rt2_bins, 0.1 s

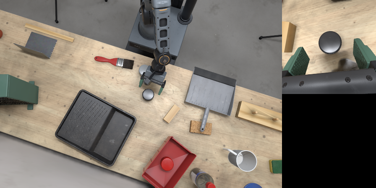R 420 108 100, 69 -4 -72, -7 -100 -1, 94. Camera 628 126 1173, -15 -5 -99, -32 95 0

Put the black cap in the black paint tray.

0 131 127 123 127 126 130 0
